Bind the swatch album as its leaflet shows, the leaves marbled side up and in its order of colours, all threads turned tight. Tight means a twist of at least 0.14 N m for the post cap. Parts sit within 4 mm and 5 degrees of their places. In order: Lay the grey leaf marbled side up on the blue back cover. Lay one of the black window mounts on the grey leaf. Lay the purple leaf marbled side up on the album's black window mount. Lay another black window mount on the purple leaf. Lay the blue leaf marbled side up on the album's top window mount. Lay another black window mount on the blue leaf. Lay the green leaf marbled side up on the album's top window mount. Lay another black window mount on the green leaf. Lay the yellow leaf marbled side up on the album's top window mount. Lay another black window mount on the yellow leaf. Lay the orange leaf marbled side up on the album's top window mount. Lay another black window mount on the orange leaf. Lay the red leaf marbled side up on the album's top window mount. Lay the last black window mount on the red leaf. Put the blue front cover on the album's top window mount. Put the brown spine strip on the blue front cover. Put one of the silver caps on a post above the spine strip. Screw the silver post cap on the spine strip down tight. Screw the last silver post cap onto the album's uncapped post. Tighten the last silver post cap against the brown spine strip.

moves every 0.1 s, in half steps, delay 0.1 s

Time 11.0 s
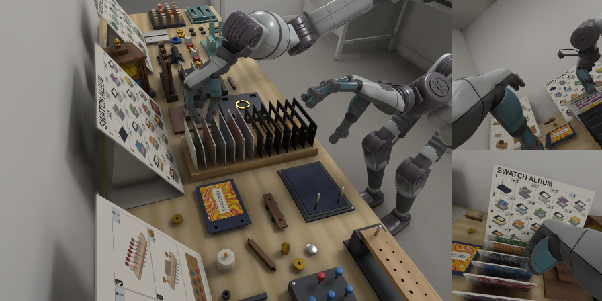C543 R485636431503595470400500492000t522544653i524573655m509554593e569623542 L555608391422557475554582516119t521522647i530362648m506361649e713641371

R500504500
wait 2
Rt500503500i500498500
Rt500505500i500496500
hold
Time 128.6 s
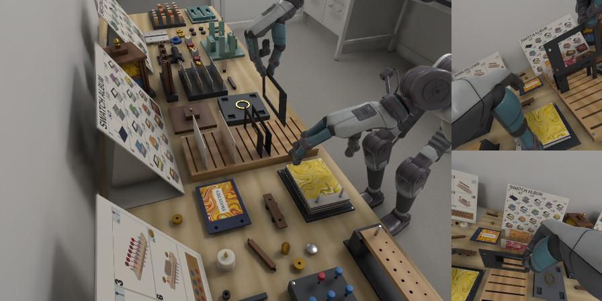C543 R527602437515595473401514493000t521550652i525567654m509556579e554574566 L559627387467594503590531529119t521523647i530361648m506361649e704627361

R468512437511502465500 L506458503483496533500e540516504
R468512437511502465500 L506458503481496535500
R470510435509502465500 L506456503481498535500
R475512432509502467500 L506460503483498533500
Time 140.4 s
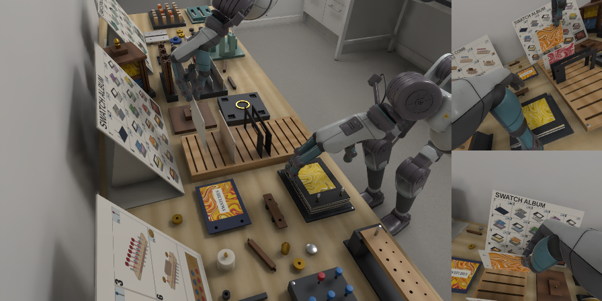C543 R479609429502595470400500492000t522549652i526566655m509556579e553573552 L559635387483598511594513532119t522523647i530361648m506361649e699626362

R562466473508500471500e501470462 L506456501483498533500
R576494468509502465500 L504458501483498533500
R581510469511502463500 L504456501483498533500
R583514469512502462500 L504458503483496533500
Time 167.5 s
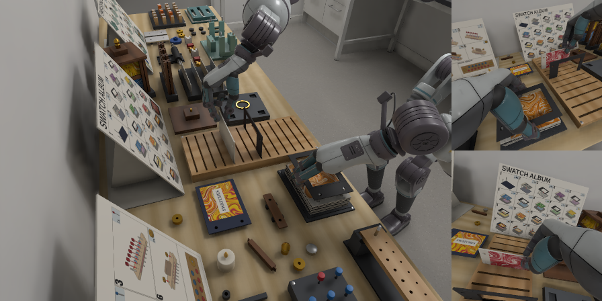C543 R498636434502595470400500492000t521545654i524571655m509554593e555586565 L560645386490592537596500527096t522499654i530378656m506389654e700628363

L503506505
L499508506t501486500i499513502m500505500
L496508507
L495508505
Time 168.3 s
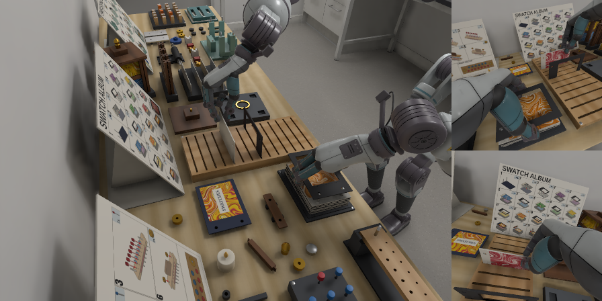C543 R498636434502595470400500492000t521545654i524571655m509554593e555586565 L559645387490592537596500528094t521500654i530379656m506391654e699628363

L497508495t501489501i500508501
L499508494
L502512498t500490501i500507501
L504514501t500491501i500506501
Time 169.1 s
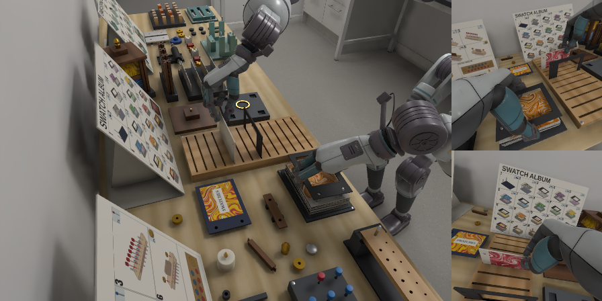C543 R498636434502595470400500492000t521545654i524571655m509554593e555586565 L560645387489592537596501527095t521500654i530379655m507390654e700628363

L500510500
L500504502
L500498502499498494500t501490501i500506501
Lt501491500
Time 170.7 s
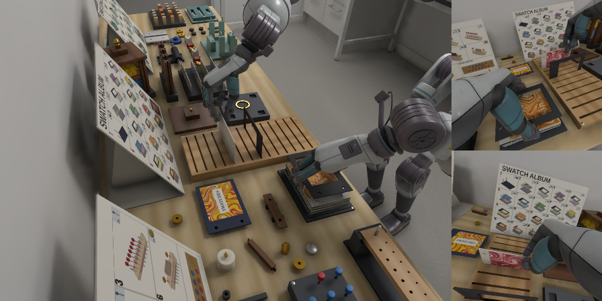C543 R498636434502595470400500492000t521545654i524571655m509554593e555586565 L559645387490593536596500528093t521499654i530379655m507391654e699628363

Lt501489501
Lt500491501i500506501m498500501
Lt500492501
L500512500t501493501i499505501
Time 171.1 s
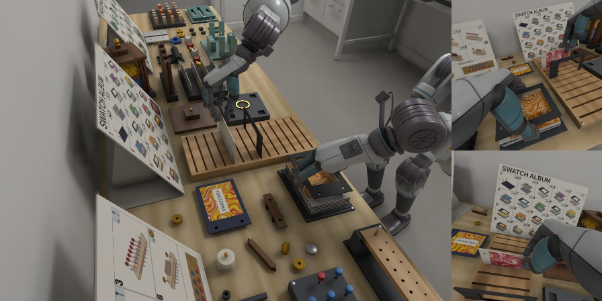C543 R498636434502595470400500492000t521545654i524571655m509554593e555586565 L559645387489593536596500528094t521499654i530379655m507391654e700628363

L500502500505500497500i499506501
L500494500507500497500i500507502m499500501
Lt501491500i500508501
L500500500t500490500i500509501m500502500
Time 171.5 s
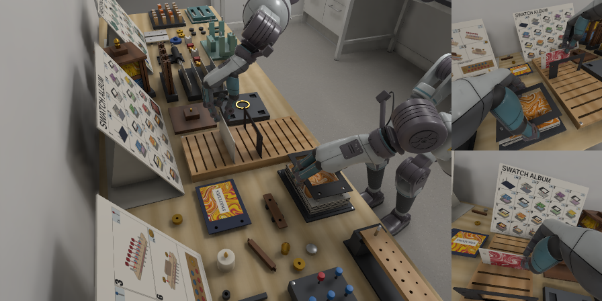C543 R498636434502595470400500492000t521545654i524571655m509554593e555586565 L560644387490592538596499528095t521500654i530379655m506390655e699628363

L504502501502500500500t500488501i500510502
L506502501t500490501i500506501
L504502501t501494501i500504501m500501500
L500504502t501496501i499504501m500499500
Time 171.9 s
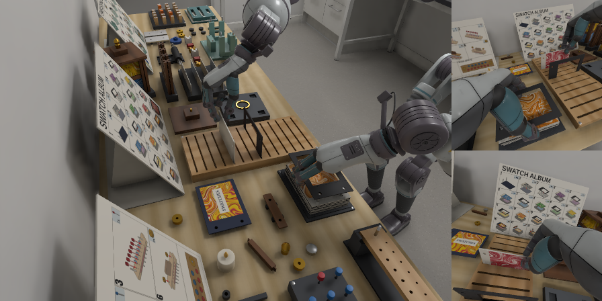C543 R498636434502595470400500492000t521545654i524571655m509554593e555586565 L560644387490592539596499528094t521499653i530379655m506390655e700628363

L497504504t501497500i499503500
L495504503
L495504503t501493500i500507501m500500501
L494504501t501495501i500504501
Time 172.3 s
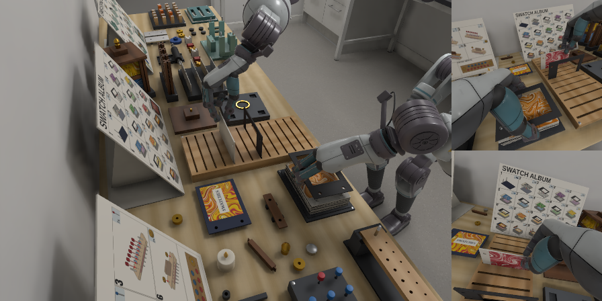C543 R498636434502595470400500492000t521545654i524571655m509554593e555586565 L560644387490592538596499528094t521500653i530379654m506390654e700629363

L494504499t501496501i500502501m500499500
L496504497t501497501i500501501m500497500
L499504496t501498500i500501500
L501504496i500503500
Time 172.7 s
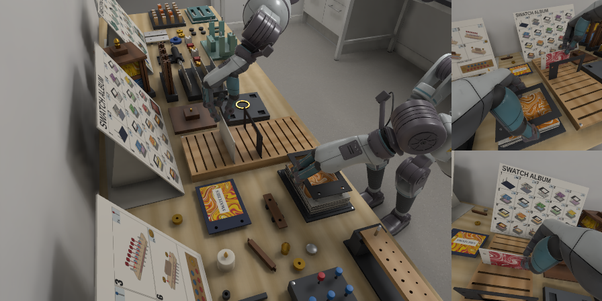C543 R498636434502595470400500492000t521545654i524571655m509554593e555586565 L559645387490592538596499528095t521500653i530378655m506391654e699629364

L503506496t500494501i500506501m499499501
L503506496t500495501i500503501
L504506499m499501500
L504506499t500495500i500505501
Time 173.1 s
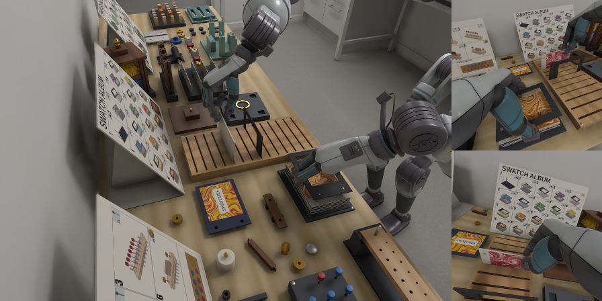C543 R498636434502595470400500492000t521545654i524571655m509554593e555586565 L559645387489592539596500527095t521500654i530379655m507389655e700629363

L502508500t500492500i500508501m499503500
L498510502t500490500i500509501m499504500
Lt500492501i500506501
L500510502t500494501i500504501m499502501
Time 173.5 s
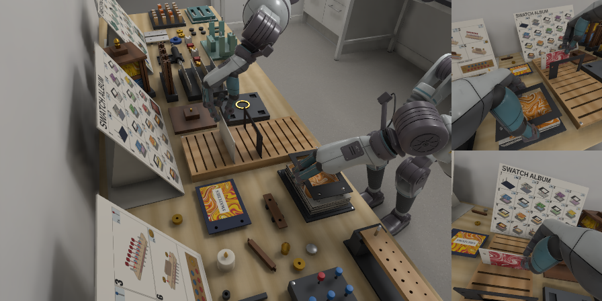C543 R498636434502595470400500492000t521545654i524571655m509554593e555586565 L559645387489592538596500528093t521499653i530380655m507390654e700629363

Lt500496501i500503501m499500501
Lt501497500i500502500
L500508502501500496500t501498500m499500501
L500504502499500496500i499502500
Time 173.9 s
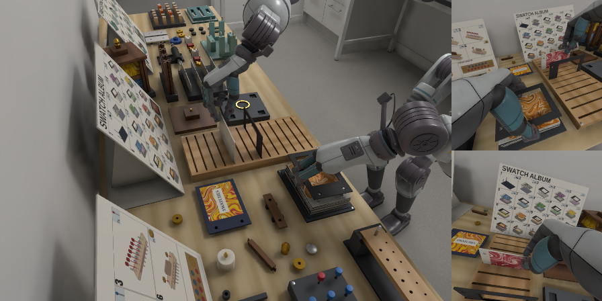C543 R498636434502595470400500492000t521545654i524571655m509554593e555586565 L560645387489592538596500528095t521500653i530379655m507390654e700629363

L500500502497500493500
L500502502497500495500t500498500i500501500
L500506500
L500508502
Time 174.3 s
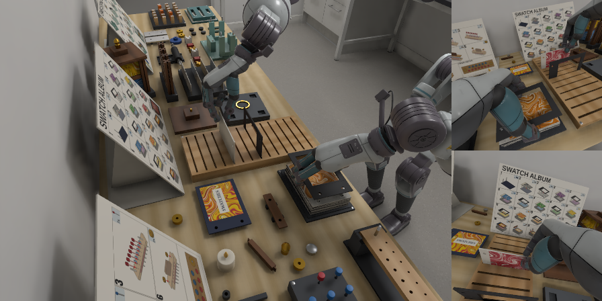C543 R498636434502595470400500492000t521545654i524571655m509554593e555586565 L560645387490593536596500528095t522500653i530379654m506390654e699628363

hold
hold
L496508499
L496510497t500499501
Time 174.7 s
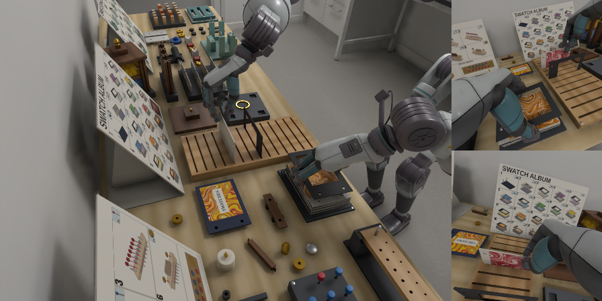C543 R498636434502595470400500492000t521545654i524571655m509554593e555586565 L559645387490593535596500528095t521500653i530379654m506391654e699628363

L501510496
L504510499
L504510501t500498500
L502514500e501496496
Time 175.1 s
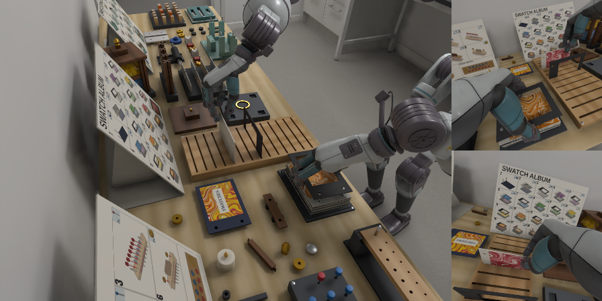C543 R498636434502595470400500492000t521545654i524571655m509554593e555586565 L560645387490593535596500528096t521501653i530379654m507390654e700628363

L500516502t500496500i500503501
Lt500497500i500502501
hold
L498514500t500498500i500501500
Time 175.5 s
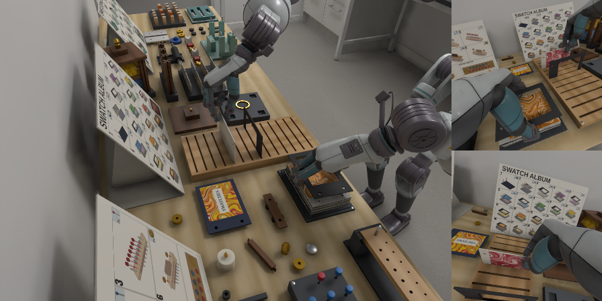C543 R498636434502595470400500492000t521545654i524571655m509554593e555586565 L560645387489593535596501528095t521500653i530379655m507390654e700628363

hold
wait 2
Lt500499501
hold
L500508502503500494500
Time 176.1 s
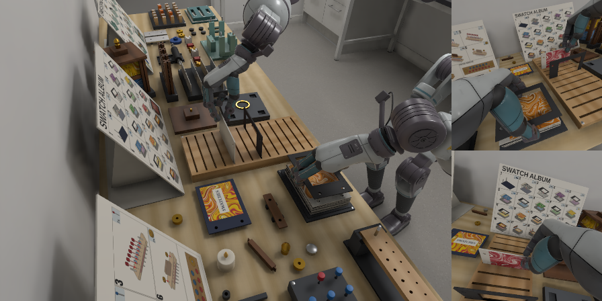C543 R498636434502595470400500492000t521545654i524571655m509554593e555586565 L559645387489593535596501528096t521501653i530379654m507391654e700628363

L500498502505500495500t500498500
L500496500t500495500i500505501
L500500500t500492500i500506501m500501500
L500502502t500493500i500504501
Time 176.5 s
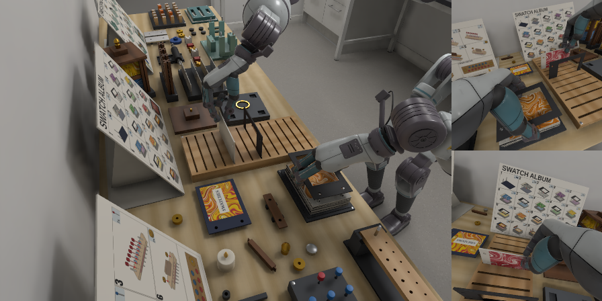C543 R498636434502595470400500492000t521545654i524571655m509554593e555586565 L560644387490593537596499528095t521500653i530379654m506390654e699628363

L499504506t500496501
L499504506t500497501i499502501
L495504503t501498501
L494504501t501498500m500500501
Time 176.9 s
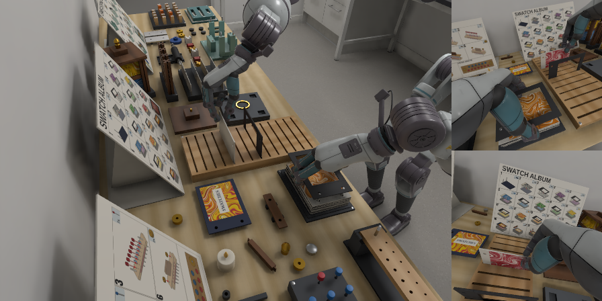C543 R498636434502595470400500492000t521545654i524571655m509554593e555586565 L559645388490593537596499528095t520500653i530379655m506390654e699628363

L494504497t501495501i500505501
L497504495t501492501i500506501
L499504494t501493501i501504501
L501506494m499498500
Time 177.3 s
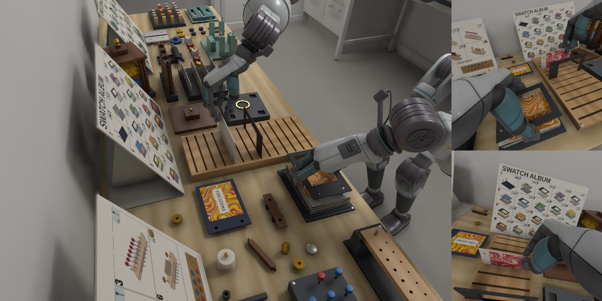C543 R498636434502595470400500492000t521545654i524571655m509554593e555586565 L559645387490593537596499528094t521501653i530380655m507392654e698628363

L503506494
L507506495
L507506497t499492500i500506500m499500500
L506506501t499491501i499507501m499502501
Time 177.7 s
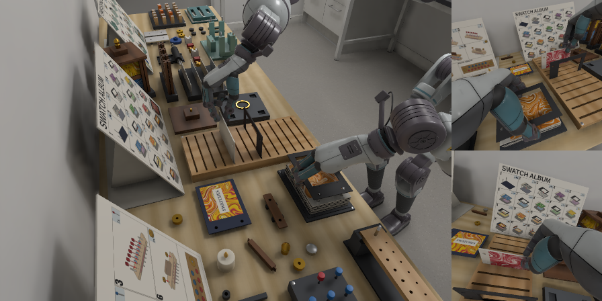C543 R498636434502595470400500492000t521545654i524571655m509554593e555586565 L560645386490593537596499528095t522500654i531379655m507390654e700628363

L506506503
L503506505t500494500i499504501
L501508506t500496500m499503500
L499510506t500494500i500507501
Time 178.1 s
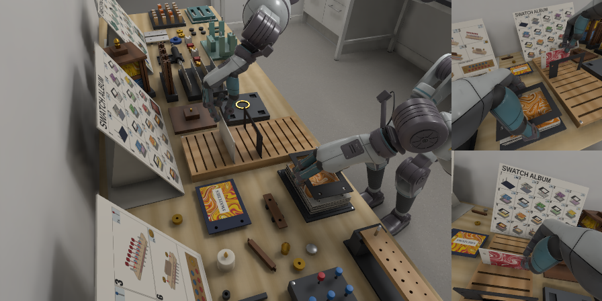C543 R498636434502595470400500492000t521545654i524571655m509554593e555586565 L560645387490593536596499528094t521499653i530379655m506389654e700628363

L496512501t500495501i500505501
L496514497t500496501i500503501m500501501
Lt501497501
Lt501497500i500502500m499498501
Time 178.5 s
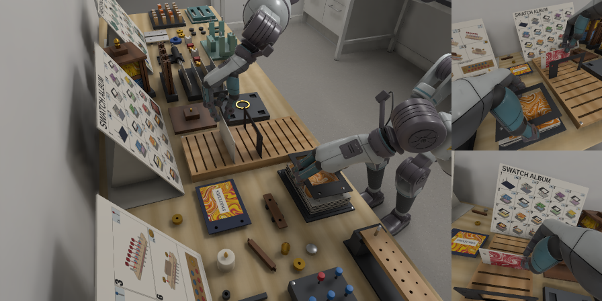C543 R498636434502595470400500492000t521545654i524571655m509554593e555586565 L560645387490593536596500528094t521500653i530379655m507392654e700628363

Li500503500
Lt500494501i499505501m499499501
L498508500t500496501i499503501
L498502500t500497500i500502500m499498501
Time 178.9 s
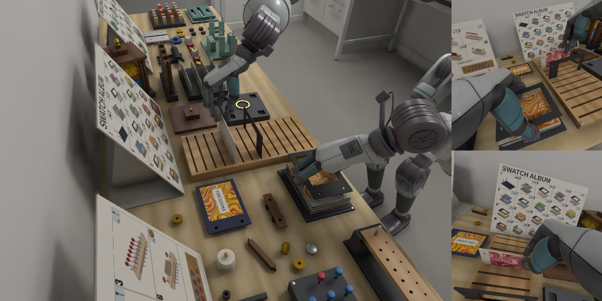C543 R498636434502595470400500492000t521545654i524571655m509554593e555586565 L560645387490593536596500528094t521500653i530379655m507391654e700628363

L500498500
Lt500495501i500504501
Lt500496501i500502501
Lt500497500
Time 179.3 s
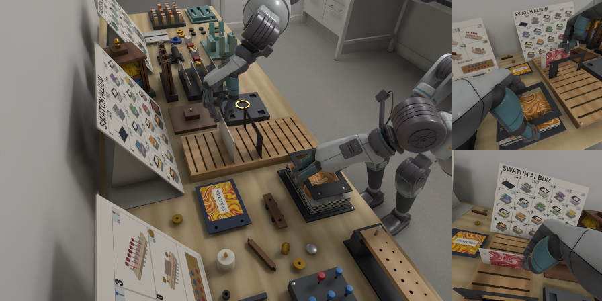C543 R498636434502595470400500492000t521545654i524571655m509554593e555586565 L560644387491593537596499528095t521500653i530379655m506390654e699628363

Lt500496500i500504500
Lm500490500
hold
Lm501490500
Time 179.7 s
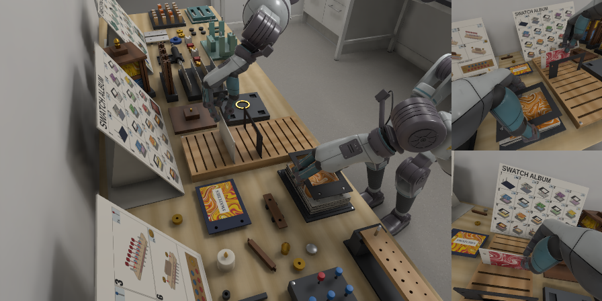C543 R498636434502595470400500492000t521545654i524571655m509554593e555586565 L560644387491593537596498528097t521500653i530380654m506385654e699628363

Lm500490499
Lm500491499
Lm500494500
hold
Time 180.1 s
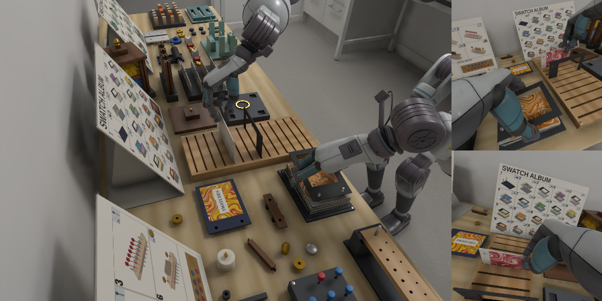C543 R498636434502595470400500492000t521545654i524571655m509554593e555586565 L560645387491592537596498528103t521500653i530380654m506373654e699628363

hold
hold
hold
Rt500504500i500497500 L500504500496500499500
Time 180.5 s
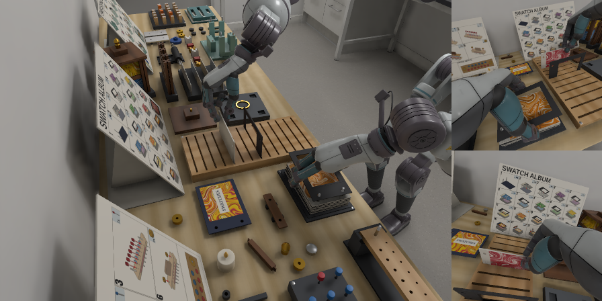C543 R498636434502595470400500492000t521545654i524571655m509554593e555586565 L560645387491592537596498528104t521500653i530380654m506372654e699628363

Rt500506500i500496500 L498508502493500496500
Rt500506500i501495500 L498510502489500496500
Rt500502499i500499499 L498510500489500496500
Rt501507497i501492497m500500498 L500510500491500496500
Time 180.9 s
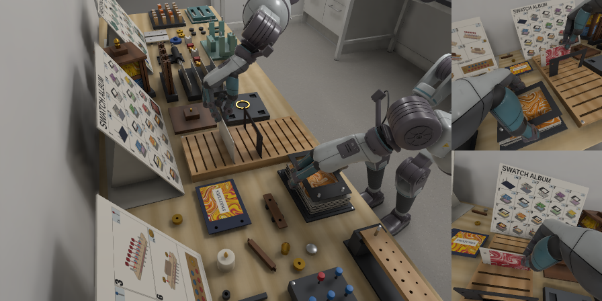C543 R498636434502595470400500492000t521549654i525569656m509554593e555586565 L559646387493595531596498528104t521500653i530380654m506372654e697627363

Rt501514494i502486494m500499496 L500508500493500496500
Rt502518493i503482493
Rm500500496
Rm500500496
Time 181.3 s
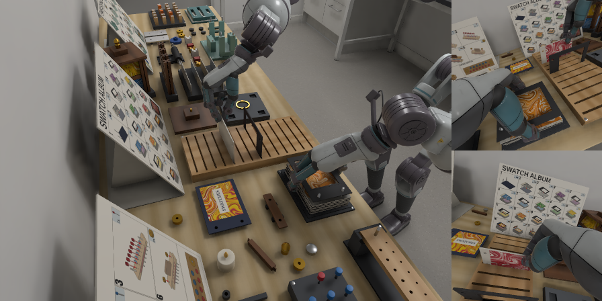C543 R498636434502595470400500492000t521550653i525567654m509553589e555586565 L559648387495596527596497528104t521500653i530380654m506372654e697627363

Rm500500496
Rm500500496
hold
Rm500500496
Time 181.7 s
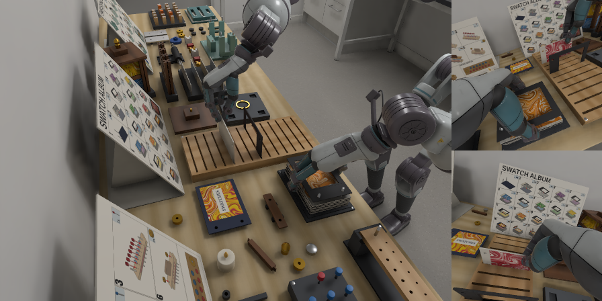C543 R498636434502595470400500492000t521550653i525567654m509554584e555586565 L559648387495596527596497528104t521500653i530380654m506372654e697627363

R502498500
Rm500501497
hold
hold
